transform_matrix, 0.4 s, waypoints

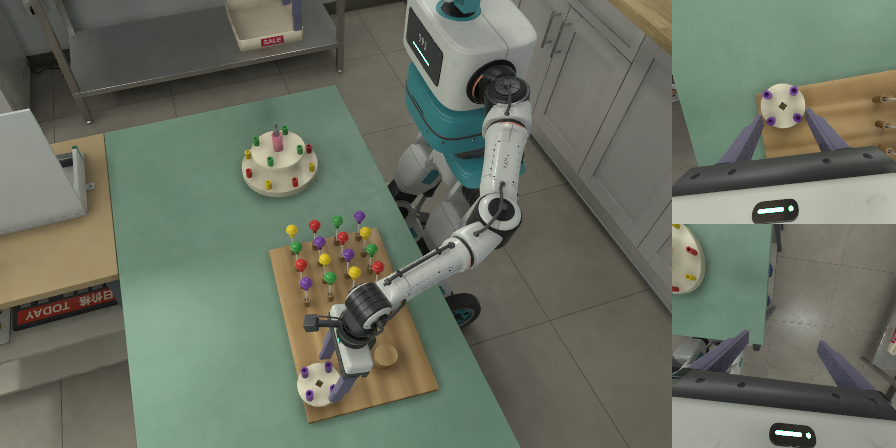R 370 -420 232, 0 0 -100, 0 -100 0, 128. L 556 607 72, 26 -1 -97, -6 -100 0, 79. Base. Camera 676 1048 1148, -18 -59 -79, -96 29 0
right matrix: 1.000 0.000 0.000 0.370 0.000 -1.000 0.000 -0.420 0.000 0.000 -1.000 0.232; gripper: 0.128
left matrix: 0.965 -0.060 0.256 0.556 -0.058 -0.998 -0.015 0.607 0.257 -0.001 -0.966 0.072; gripper: 0.079
base: 0.000 0.000 0.000

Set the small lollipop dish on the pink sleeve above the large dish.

left matrix: 0.964 -0.059 0.258 0.556 -0.058 -0.998 -0.014 0.607 0.258 -0.001 -0.966 0.060
